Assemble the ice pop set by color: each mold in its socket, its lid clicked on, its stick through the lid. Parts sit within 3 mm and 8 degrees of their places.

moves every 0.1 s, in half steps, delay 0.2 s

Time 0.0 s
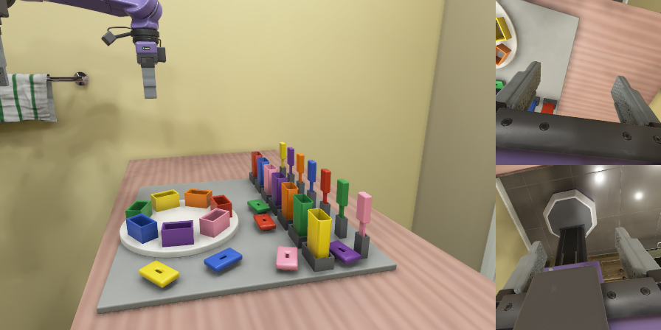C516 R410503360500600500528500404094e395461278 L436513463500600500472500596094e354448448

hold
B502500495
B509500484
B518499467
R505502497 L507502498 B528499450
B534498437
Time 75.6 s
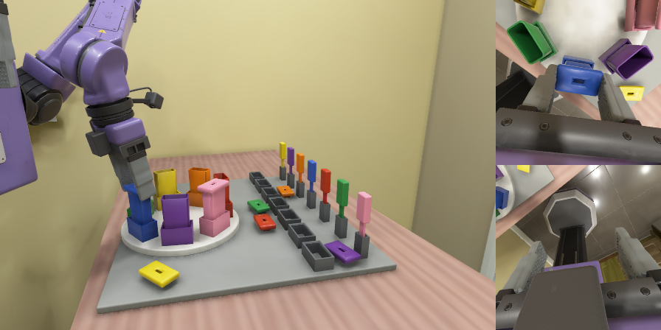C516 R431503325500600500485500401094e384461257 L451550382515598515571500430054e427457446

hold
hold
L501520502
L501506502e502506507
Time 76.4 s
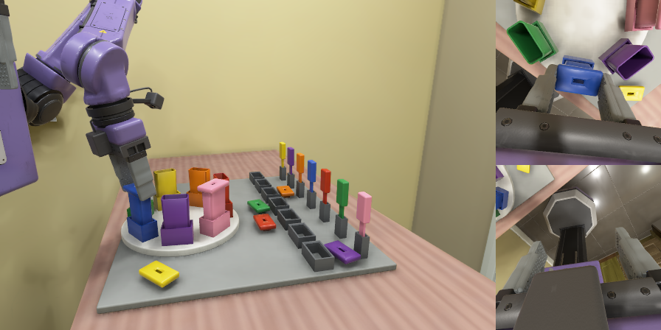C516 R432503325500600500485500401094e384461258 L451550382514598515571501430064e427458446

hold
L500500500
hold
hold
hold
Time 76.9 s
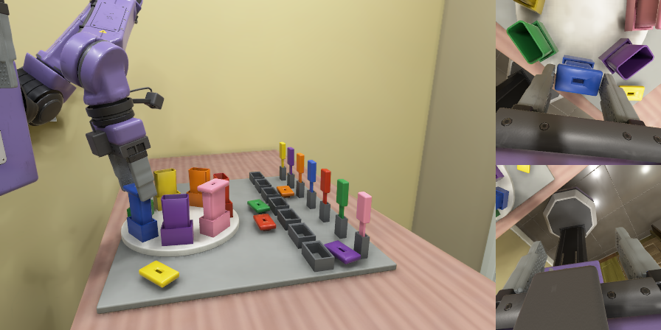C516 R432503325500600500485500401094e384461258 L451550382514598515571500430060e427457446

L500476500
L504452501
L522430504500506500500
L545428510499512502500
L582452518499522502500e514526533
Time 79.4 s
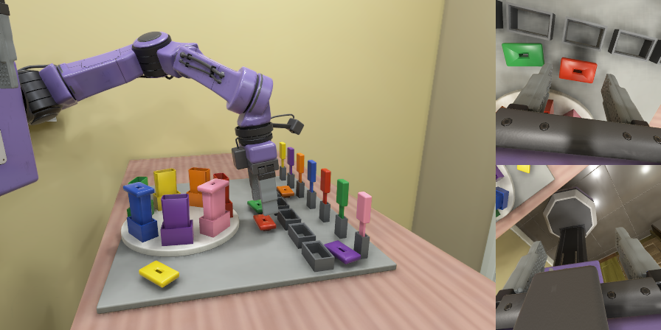C516 R432503325500600500485500401094e384461258 L508563394514599503523500403066e445487452

L500554500
L500538500
L500522500
hold
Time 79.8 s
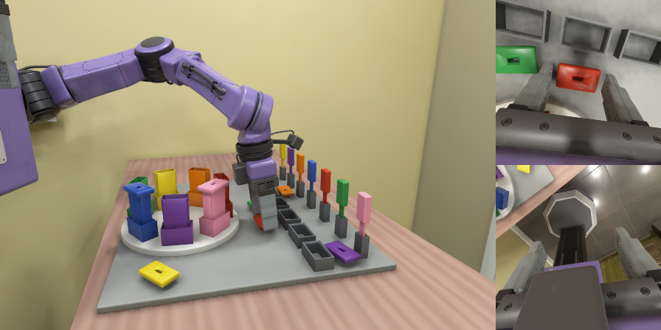C516 R432503325500600500485500401094e384461258 L508572395513599504523500403066e446491451

hold
hold
L500500500500500500477
hold
hold
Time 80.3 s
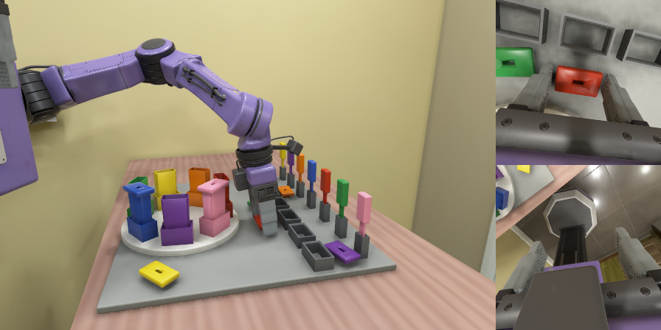C516 R432503325500600500485500401094e384461258 L508573394513599503523500403066e447491451

hold
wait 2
L500482500
L500462500
L498432501500498500500e489476511
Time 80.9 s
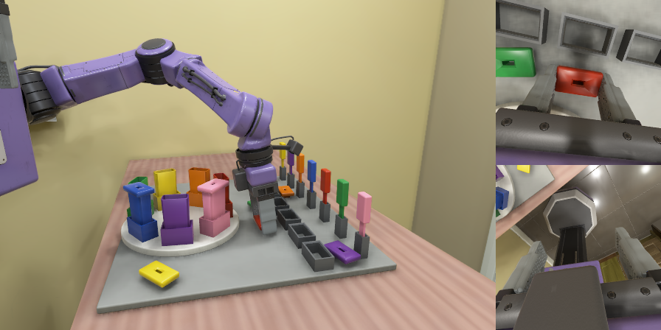C516 R432503325500600500485500401094e384461258 L508572394513599503523500403054e446491451

L491414504
L479400509500494500500
L462400517499492502500
L441408525499488502500
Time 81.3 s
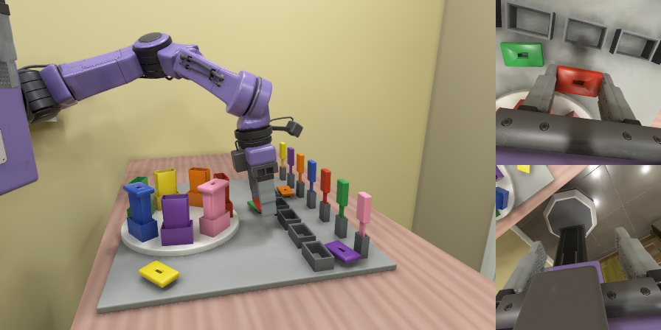C516 R432503325500600500485500401094e384461257 L507559395514599503524500403054e444485453

L425420533501488502500
L413440536502488501500e446466560
L413462536501488502500
L432494529
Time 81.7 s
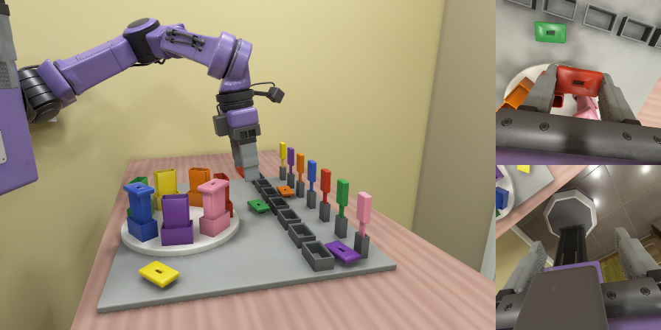C516 R432503325500600500485500401094e384461257 L496545400514599504531500405054e435477461

L457518519501494502500
L481526509
hold
L498506499
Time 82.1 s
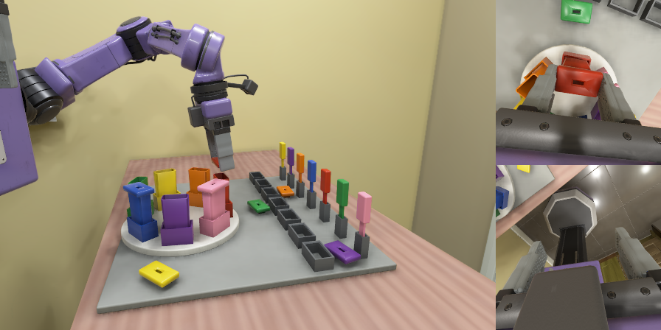C516 R432503325500600500485500401094e384461257 L487545404513599505535501406054e431476468

hold
hold
hold
L500508500
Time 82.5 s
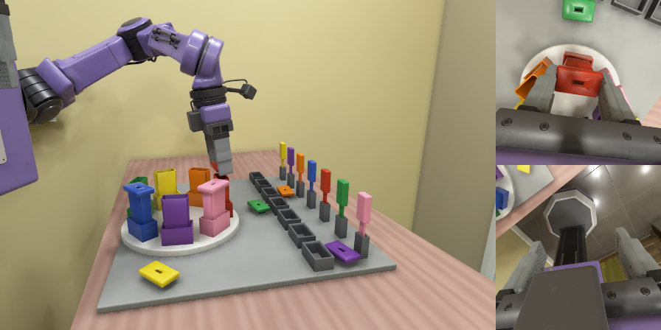C516 R432503325500600500485500401094e384461258 L486546404513599505535501406054e431477468

L500516500
L500524500
L500524500
L500526500
L500528500
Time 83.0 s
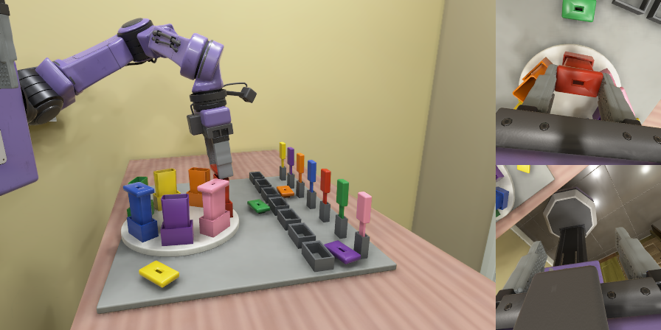C516 R432503325500600500485500401094e384461258 L486549404512599506535501406054e432478468

L499534502
L501542502
L501542502499500502500
hold
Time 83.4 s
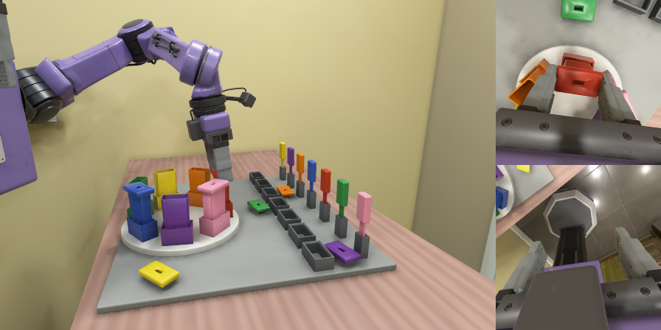C516 R431503325500600500485500401094e384461257 L486550404514599506535500406054e432478467

L503542503
hold
hold
L503522503
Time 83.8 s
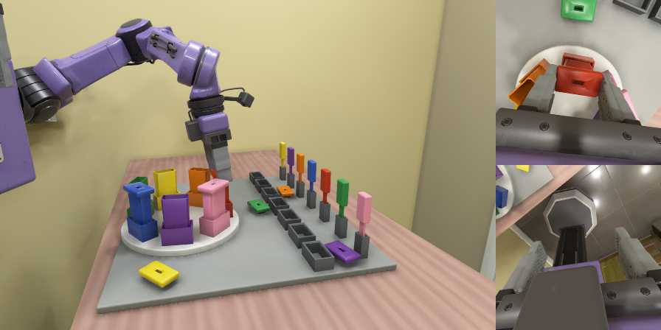C516 R431503325501600500485500401094e384461257 L486550404515599506535500406054e432478467

L501506502
L501502502
L501500502499500502510
L500500500500500500506
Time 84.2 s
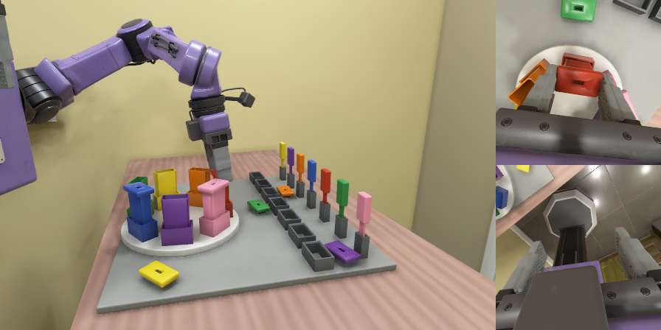C516 R432503325500600500485500401094e384461257 L486550404513599505535500406054e432478468

L500500500
L500498500500500500500
L500500500
L500500500
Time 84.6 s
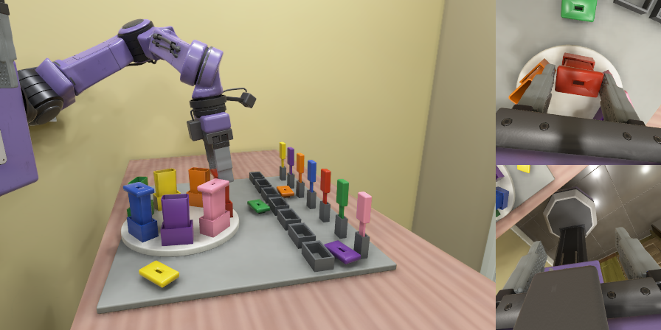C516 R432503325500600500485500401094e384461258 L486550404513599505535500406060e432477468

hold
hold
L500480500e497500503
L505460504
L525448523501504498500
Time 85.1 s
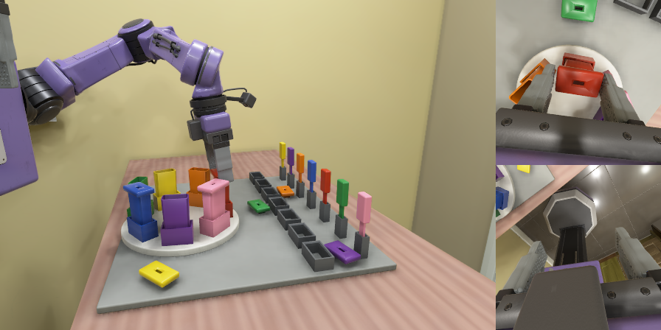C516 R432503325500600500485500401094e384461258 L486550404513599505535500406060e431477468

L548456544501508498500
L571482565501512496500
L585510577501514496506
L591534583501514496500
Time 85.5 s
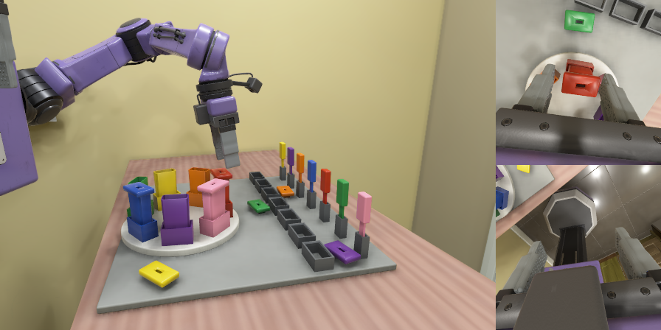C516 R432503325500600500485500401094e384461258 L493542410514599505531500405060e430478470

L591546583501514496500e515548512
L589552582502514494500e518550509
L586554579502514494500
L583556576502514494500
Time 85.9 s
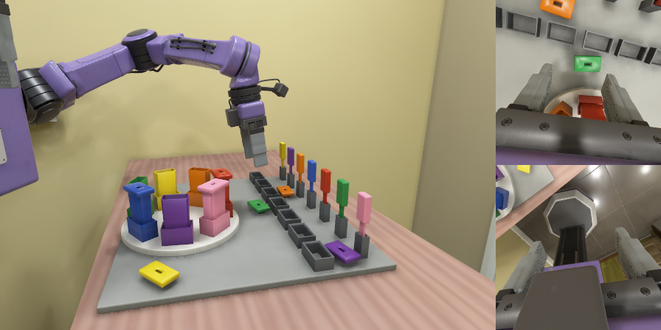C516 R432503325500600500485500401094e384461258 L510550425517599504522500402066e433485472

L577556569500514494500
L562554554500510494500
L544548537
L523532521501504496500
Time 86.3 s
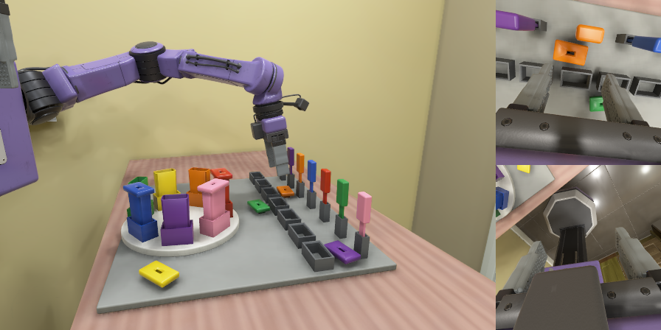C516 R432503325500600500485500401094e384461258 L522558436519598502516499401066e436492471

L509516506
hold
hold
L500500500
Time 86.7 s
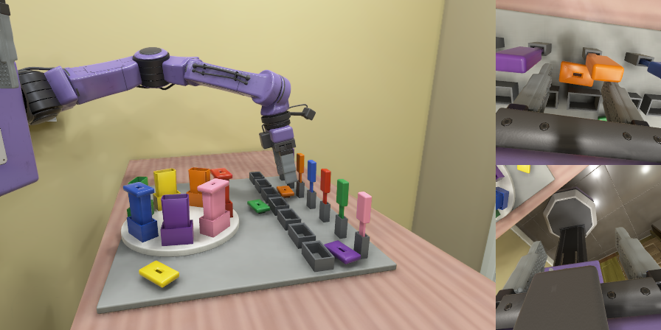C516 R432503325500600500485500401094e384461258 L524562438521598502514499401066e437494470

L500504500
L500522500
L500542500
L500554500
L500552500
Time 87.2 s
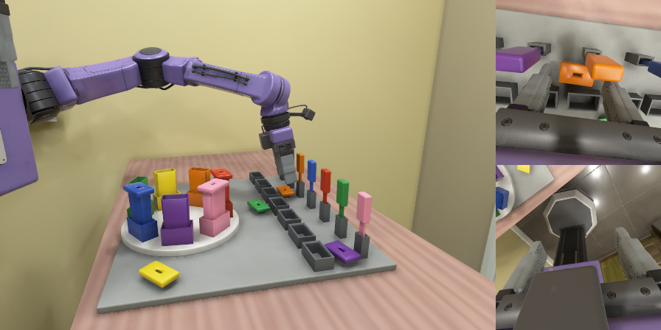C516 R432503325500600500485500401094e384461258 L525564438521598502514500401066e438495470

L500536500
L500522500
hold
hold
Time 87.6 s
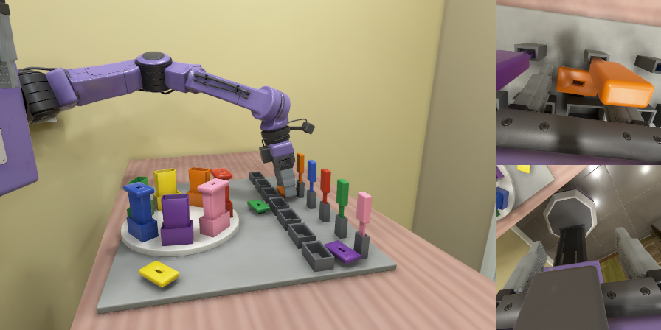C516 R432503325500600500485500401094e384461258 L525572438521598503514500401066e439497469

hold
L498500499500500500477
hold
hold
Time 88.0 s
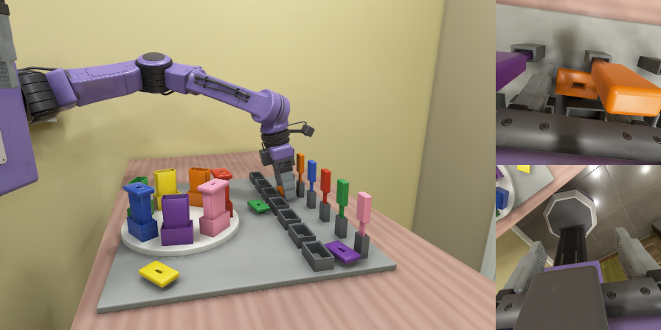C516 R432503325500600500485500401094e384461258 L525573438521598502514500401061e439497469

L500500500
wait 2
L497478497500498500500e496498505
L489456495500492500500
L465434484500474500500
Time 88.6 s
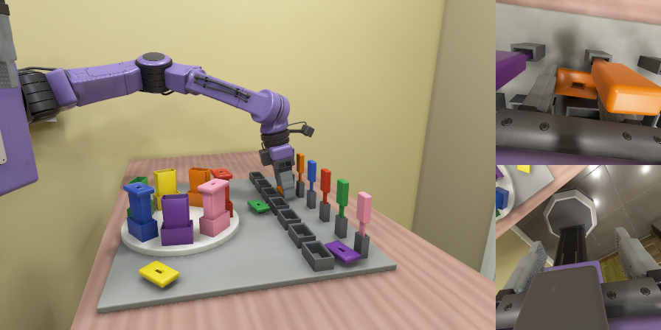C516 R432503325500600500485500401094e384461258 L524573438521598502514500401054e439497469

L436426476500454500500
L409426463500438500500
L393430458499430502500
L386436454501428502500e464444511
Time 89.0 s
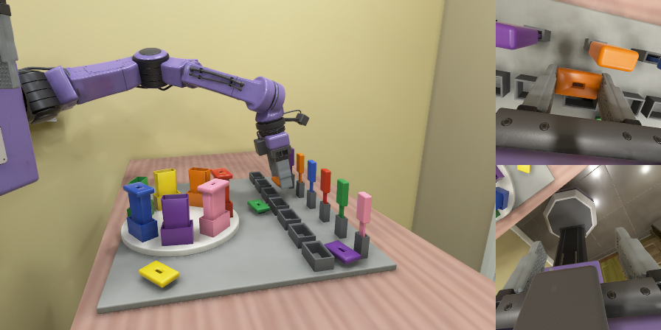C516 R432503325500600500485500401094e384461257 L516560435521598507535499406054e434490473

L384440454501428504500
L384442454501428502500
L384444454499428502500
L382452453499428502500
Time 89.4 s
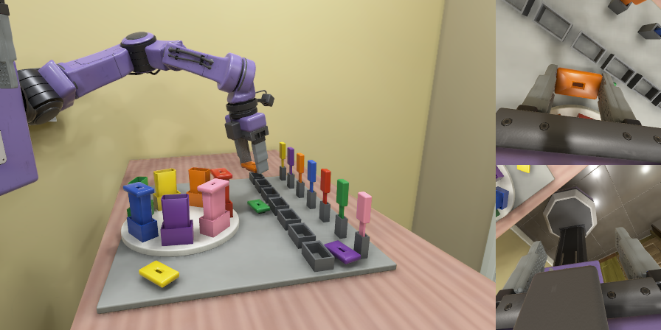C516 R432503325500600500485500401094e384461258 L499551428516598513566499425054e427480475

L386464454499432502500
L409490463499446502500e480458482
L435514474501464502500e493480488
L466522487499480504500e504498495
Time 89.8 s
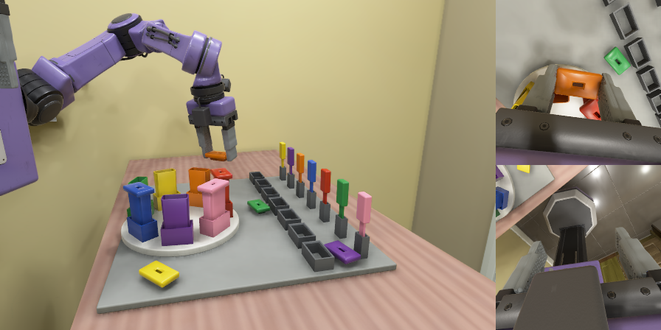C516 R432503325500600500485500401094e384461258 L478543419510598519592498461054e421470472

L485516494499492502500
hold
hold
hold
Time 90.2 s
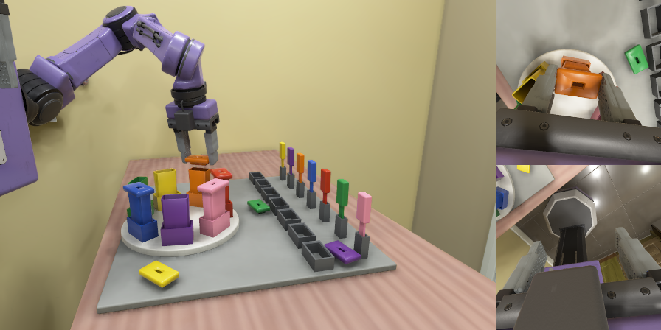C516 R432503325500600500485500401094e384461258 L473546417507598519595500469054e421469472

L500508500
L500516500500502500500
L500524500
L500524500
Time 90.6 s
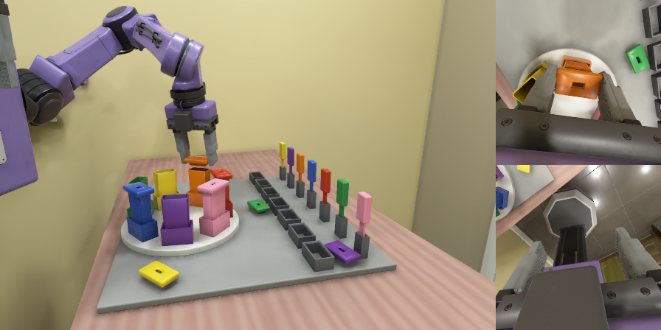C516 R432503325500600500485500401094e384461258 L473546417507598520595499469054e422470472

L500526500
L499526502
L499532502
L501540502
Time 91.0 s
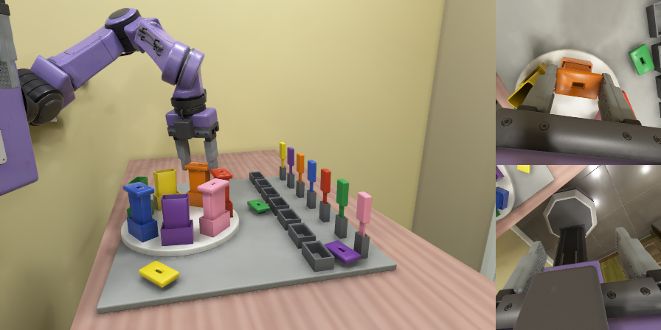C516 R432503325500600500485500401094e384461258 L473550417507598520595499468054e423470471

hold
hold
hold
L503520503
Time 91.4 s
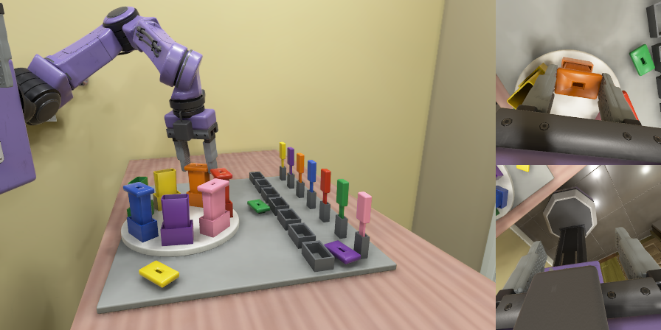C516 R431503325501600500485500401094e384461257 L473550417508598521595499468054e423470471

L502504501
L502502501
L502500501498500501510
L500500500498500499506
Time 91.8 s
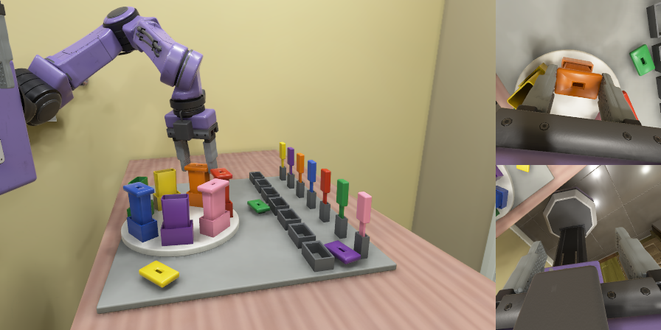C516 R432503325500600500485500401094e384461258 L473550417507598520595500468054e423470471

hold
hold
hold
hold
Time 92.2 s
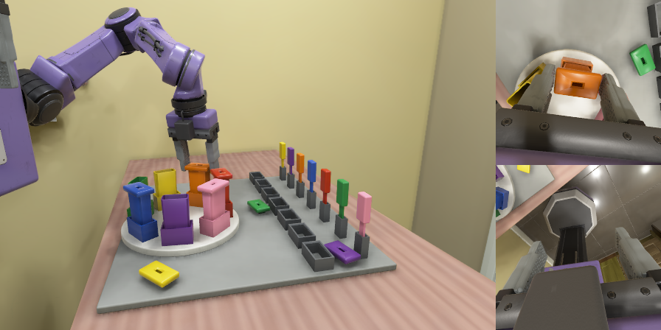C516 R432503325500600500485500401094e384461258 L473550417507598519595500468060e423470471

L500478500
L502454499e490488499
L510424492502504499500e486478490
L521412483506510500500e495470474
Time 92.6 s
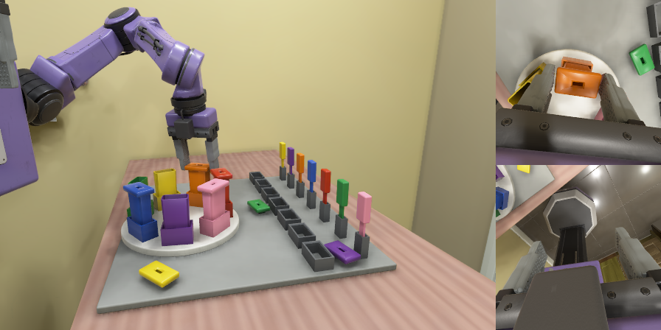C516 R432503325500600500485500401094e384461258 L473547417507598519595500468060e422469472

L550432462511520497500e522470444
L578464441514528495506e549480418
L599502425517532492500e572500404
L607524419517536492500
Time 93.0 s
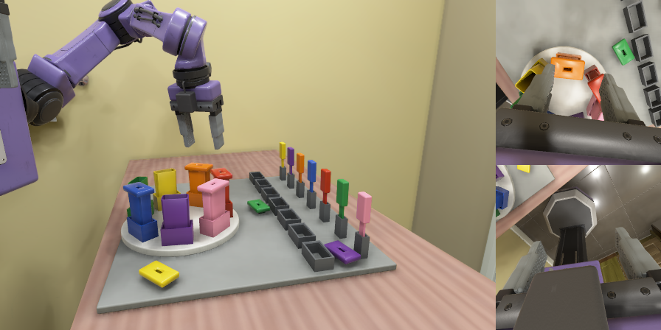C516 R432503326500600500485500401094e384461258 L480535412510597523591500460067e424465464

L606536421515536490500
L604542423514536487500
L602544422514536485500
L603546420514538485500e555556411
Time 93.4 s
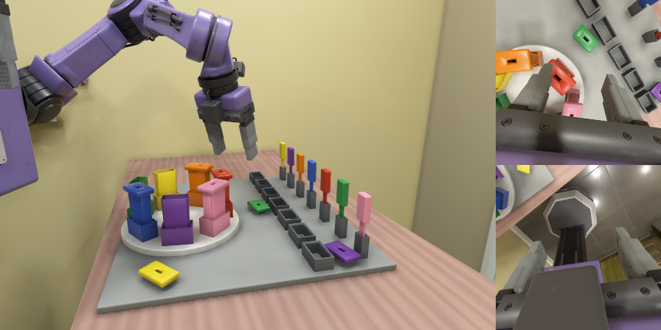C516 R432503325500600500485500401094e384461258 L498539399520594529581501442066e436468447

L603546418512538485500e551562412
L605548419512536485500e544570415
L605546419511536484500
L605546421511536484500
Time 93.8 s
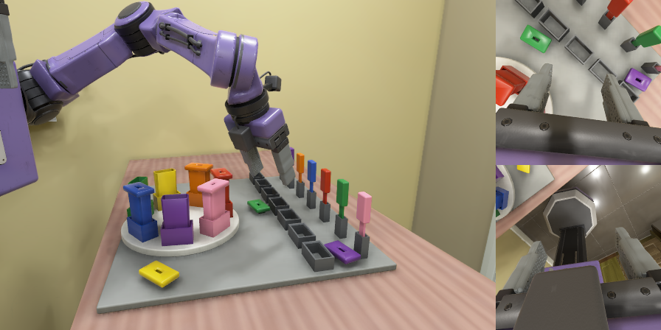C516 R432503325500600500485500401094e384461258 L516547385533589531567501426066e445478431

L600546422509536482500
L593548426509534484500
L574548441506528485500
L553544458503520488500
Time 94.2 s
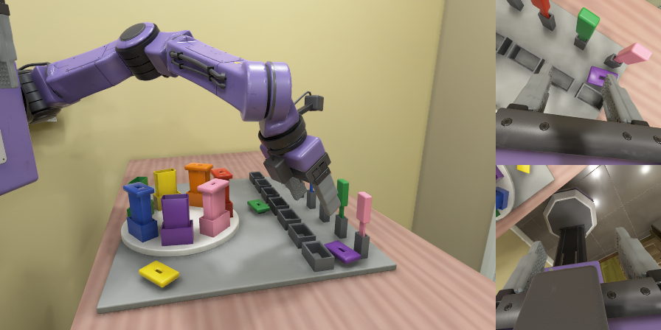C516 R432503325500600500485500401094e384461258 L535556371548583528549501413066e449491415

L529532479
L513516491
hold
hold
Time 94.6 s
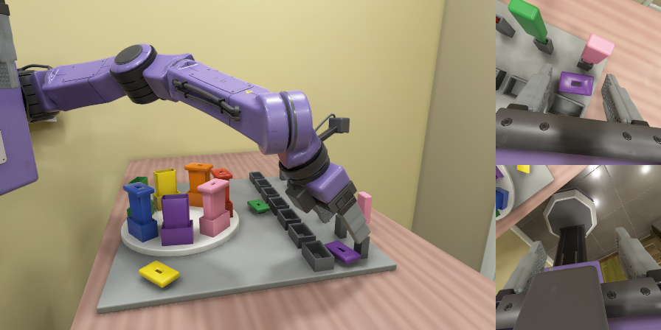C516 R432503325500600500485500401094e384461258 L540561367552581525544500410066e449499407

hold
L502522501
L502542501
L500558500
L500554500
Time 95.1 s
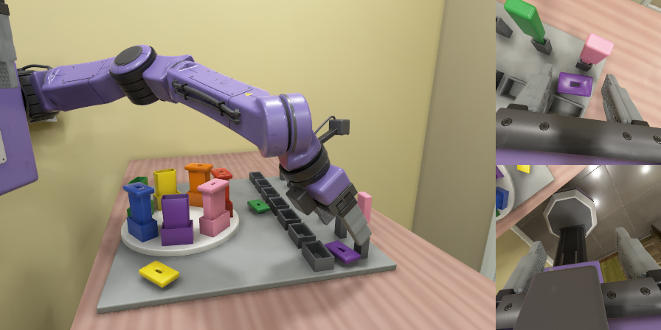C516 R432503325500600500485500401094e384461257 L540562367553581525544500410066e449501407

L500538500e502528499
L500522500
hold
hold
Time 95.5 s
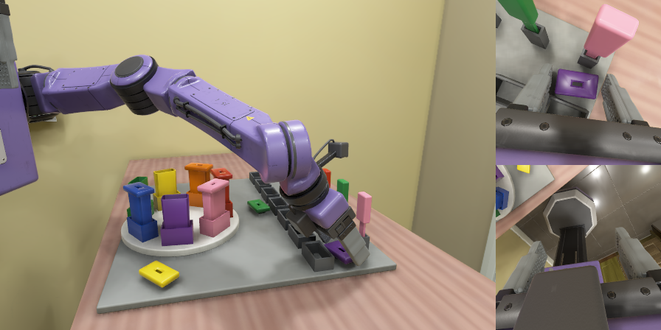C516 R432503325500600500485500401094e384461258 L540571366553581525543500410066e449506406

hold
L500500500500500500477
hold
L500500500
